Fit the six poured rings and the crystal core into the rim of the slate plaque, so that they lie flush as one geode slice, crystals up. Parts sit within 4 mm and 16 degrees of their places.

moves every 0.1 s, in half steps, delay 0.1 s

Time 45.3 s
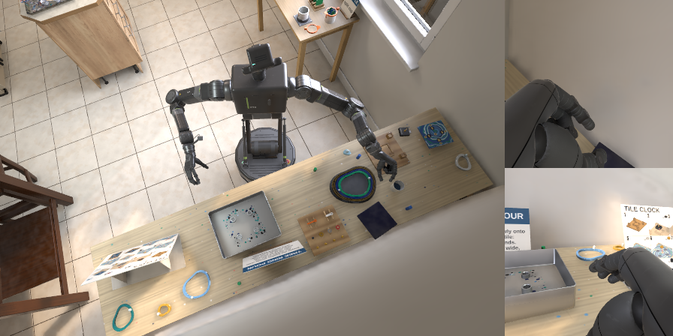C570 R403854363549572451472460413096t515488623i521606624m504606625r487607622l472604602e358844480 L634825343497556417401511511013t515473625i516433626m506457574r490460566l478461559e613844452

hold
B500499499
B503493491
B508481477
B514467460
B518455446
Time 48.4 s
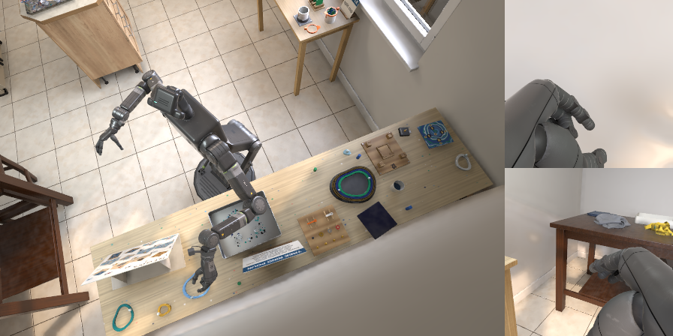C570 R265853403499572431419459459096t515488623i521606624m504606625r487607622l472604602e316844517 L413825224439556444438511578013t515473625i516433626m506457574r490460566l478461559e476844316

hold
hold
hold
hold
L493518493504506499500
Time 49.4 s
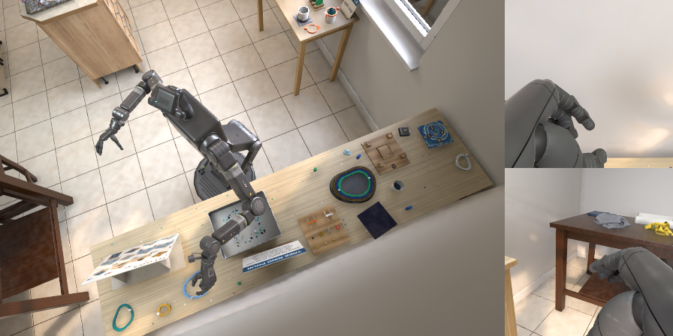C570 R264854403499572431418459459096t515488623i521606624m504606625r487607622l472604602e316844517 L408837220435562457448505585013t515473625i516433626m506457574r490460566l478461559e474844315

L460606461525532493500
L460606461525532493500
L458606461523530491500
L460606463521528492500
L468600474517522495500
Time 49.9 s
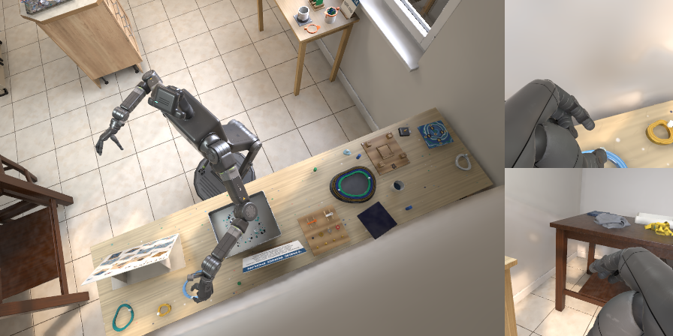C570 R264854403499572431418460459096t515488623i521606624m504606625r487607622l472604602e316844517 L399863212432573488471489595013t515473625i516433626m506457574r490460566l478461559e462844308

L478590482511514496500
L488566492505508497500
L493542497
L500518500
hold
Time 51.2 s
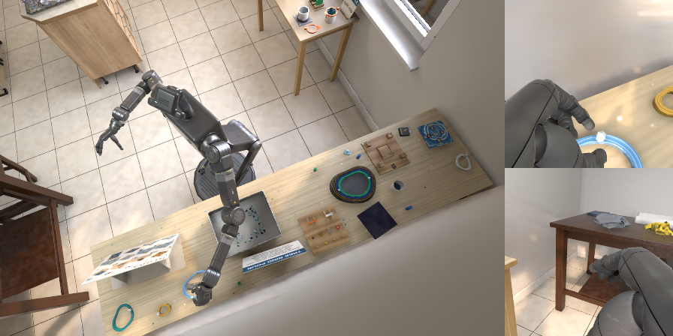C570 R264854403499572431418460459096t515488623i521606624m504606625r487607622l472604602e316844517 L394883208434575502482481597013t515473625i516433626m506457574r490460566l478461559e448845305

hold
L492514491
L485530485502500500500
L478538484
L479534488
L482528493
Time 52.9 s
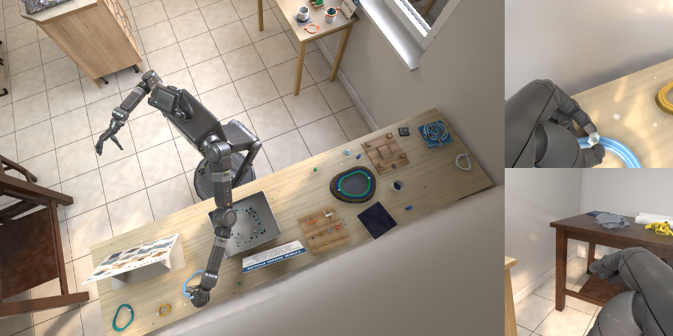C570 R264854403499572431418460459096t515488623i521606624m504606625r487607622l472604602e316844517 L390892205434575503482480596003t515467625i516440626m506457574r490460566l478461559e437844303

Lt500499499i500503499
Lt501494498i501508497m500500499r500500499
L498500500t501488496i502512495m500500497r500500497l501500497
Lt502484494i503515494
Lt502484495m500500497r500500497
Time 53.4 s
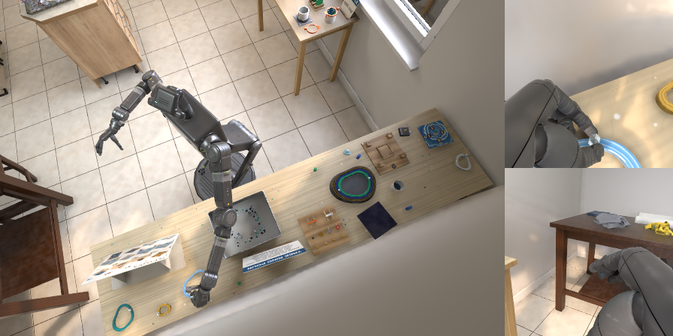C570 R264854403499572431418460459096t515488623i521606624m504606625r487607622l472604602e316844517 L390892205434575503482480596001t515466624i516444625m506457573r490460564l479461558e437844303

L500496500m500500497r500500497l501499498
L500492500m500500497r500500497l501499498
L500486500m500500497r500500497l500500498
L500472502m500500497r500500497l500500498
L500456502
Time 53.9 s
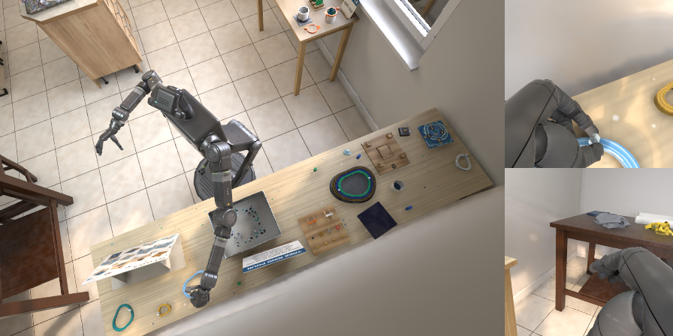C570 R264854403499572431418460459096t515488623i521606624m504606625r487607622l472604602e316844517 L389891205434575503482480596000t515465624i517444626m506457568r491460560l479460554e437844303

L500432502m500500497r500499498l500499498
L500406500
L500386500496500501500t504485495m500500497r499499498l500499498
L500378502490500502500e535474493
L500380508487504505500e540478496
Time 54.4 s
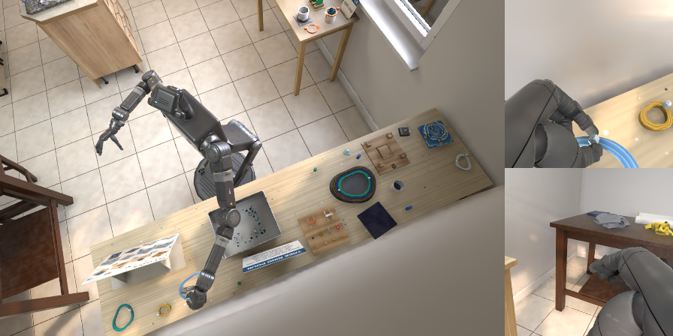C570 R264854403499572431418460459096t515488623i521606624m504606625r487607622l472604602e316844517 L390871205434575502482482597000t514465624i517444625m506456564r490459557l479459552e443841302

L497380515483510505500t505485495i501513495m500499499r500498499l500499499
L493386526481518506500
L489388535481524506500
L486392544483530505500
L487390545483534505500
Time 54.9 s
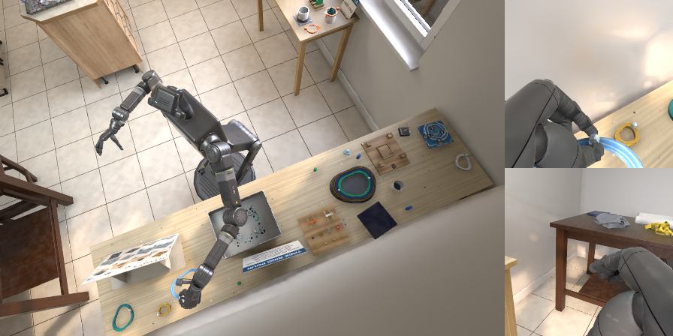C570 R264854403499572431418460459096t515488623i521606624m504606625r487607622l472604602e316844517 L388844210431572499494496600001t515465624i516444625m506456563r490457556l478458550e452837302

L485392548483536505500
L485390546483536505500
L483390548483536505500
L485392546483534505500
L486404544485532505500
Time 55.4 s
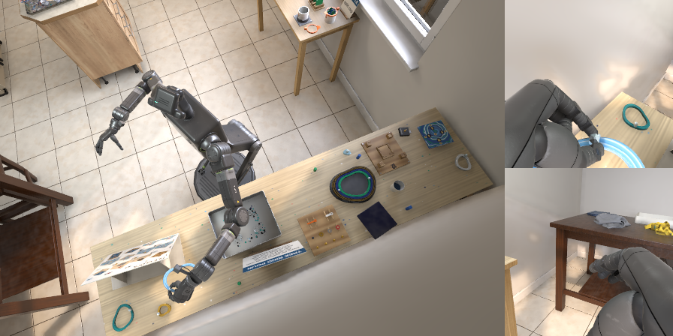C570 R264854403499572431418460459096t515488623i521606624m504606625r487607622l472604602e316844517 L384819221429570509523511597001t515465624i516444625m506456563r490457556l478458550e454831300

L489422535487526505500
L492448522493518504500
hold
L498492502500502500500
hold
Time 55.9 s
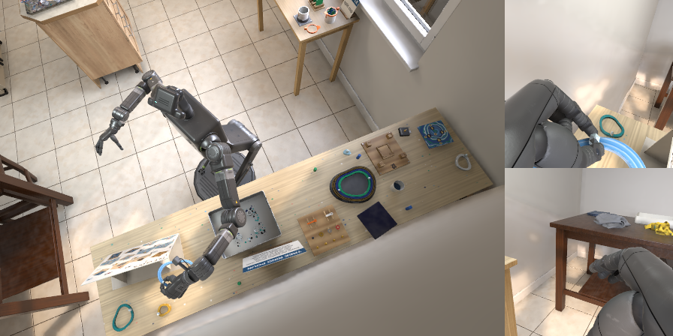C570 R264854403499572431418460459096t515488623i521606624m504606625r487607622l472604602e316844517 L383805228429569514537519591001t516465624i516444625m506456563r490457556l478458550e451825298

hold
hold
hold
B497501503
B489502510
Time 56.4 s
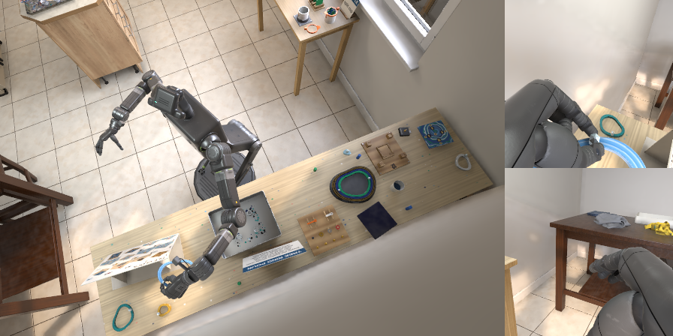C570 R264854403499572431418460459096t515488623i521606624m504606625r487607622l472604602e316844517 L383805228429569514537519591001t516465624i516444625m506456563r490457556l478458550e451826298

B478505521
B465507532
L512492508 B454510541
B446511549
B440512555
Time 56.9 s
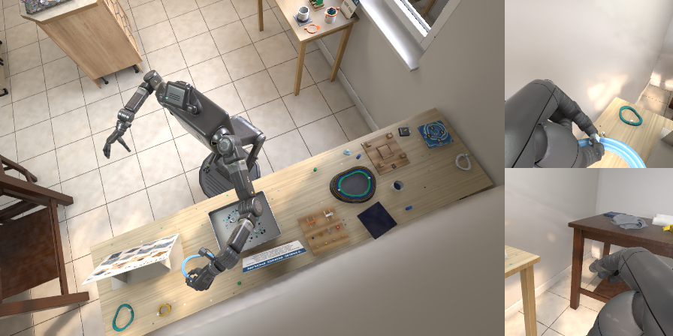C570 R280854398506572431423460451096t515488623i521606624m504606625r487607622l472604602e320844517 L415805236428569507528519594001t516465624i516444625m506456563r490457556l478458550e473826310

B437512558
B436512558
B439511556
B444510552
B451509545
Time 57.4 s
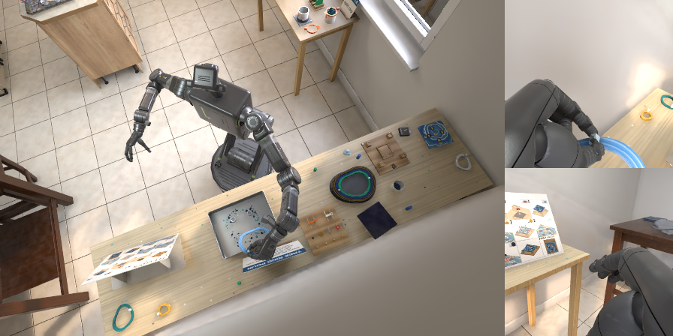C570 R313853394520572434435459436096t515488623i521606624m504606625r487607622l472604602e327844518 L478805262428569492508519598001t516465624i516444625m506456563r490457556l478458550e518826346

B460508537
B472506526
B484504515
B494504507
B496510510
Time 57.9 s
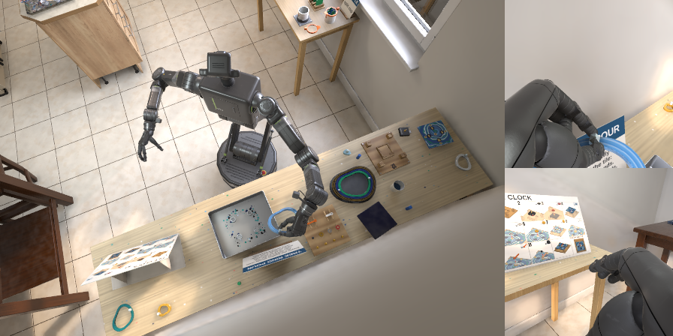C570 R329854395527572436441459430096t515488623i521606624m504606625r487607622l472604602e331844520 L507805281429569485498519598001t516465624i516444625m506456563r490457556l478458550e541826372

B490521522
B482534536
B476544547
B471552555
B468557560
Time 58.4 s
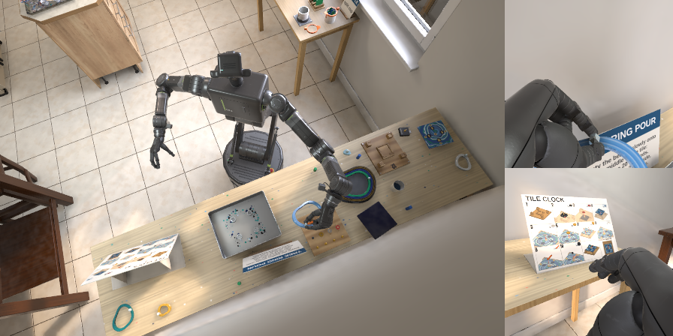C570 R353854384534572439450460424096t515488623i521606624m504606625r487607622l472604602e340845511 L543805290432569477487519597001t516465624i516444625m506456563r490457556l478458550e563826383

B468558562
B469556561
B471553558
B474547551
B479538541
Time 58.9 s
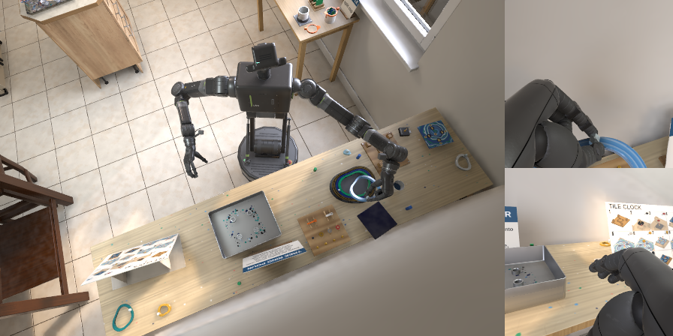C570 R404854372545572448467460415096t515488623i521606624m504606625r487607622l472604602e364844493 L609805319438569463467519592001t516465624i516444625m506456563r490457556l478458550e610826415

B485527529
B492516516
hold
Lt502484495
hold
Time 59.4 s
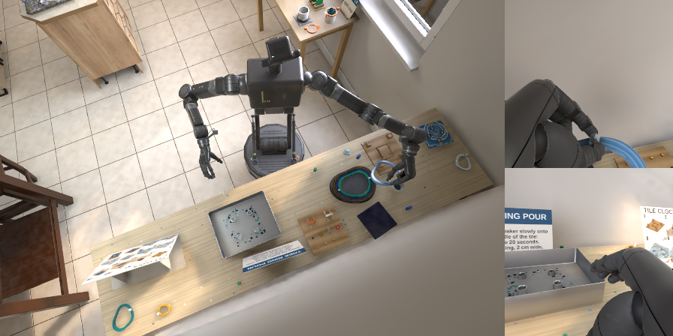C570 R422854371549572451473459413096t515488623i521606624m504606625r487607622l472604602e376844487 L630805334441569459460519590001t516465624i516444625m506456563r490457556l478458550e628826432

hold
hold
hold
hold
hold
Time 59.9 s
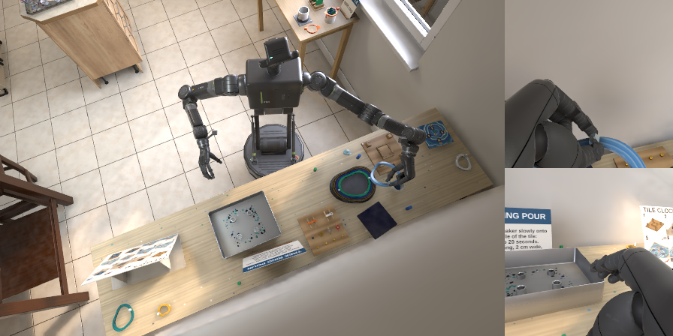C570 R422854370549572451473460413096t515488623i521606624m504606625r487607622l472604602e376844487 L630805333441569459460519590001t515465624i516444625m506456563r490457556l478458550e627826432

hold
L490518502502506500500
L483542505506512499500
L473574507509520496500
L465592509511526496500
